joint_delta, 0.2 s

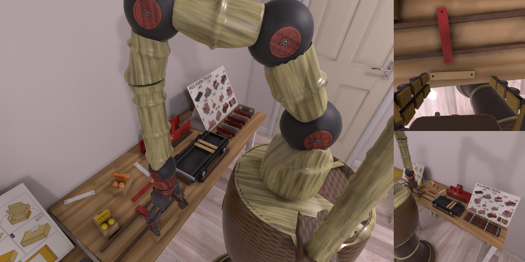R joints -12 31 40 112 17 -3 14, 389 77 47, 0 -2 -100, -32 -95 1, 128. Torso joints 422. Base. Camera 155 475 799, 25 -76 -60, -95 -32 1

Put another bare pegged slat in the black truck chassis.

R480475542462499521521500 B500500500
